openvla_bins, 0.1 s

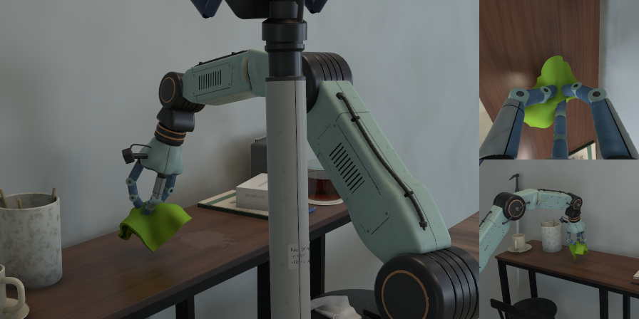R -188 97 1615, -32 90 29, -24 -37 90, 8, tips 0 -11 143, 11 6 143, -8 8 143. Camera 1539, -1 -98 -22

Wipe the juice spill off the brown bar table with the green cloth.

118 139 122 129 123 127 7 128 128 128 128 128 128 128 128 128
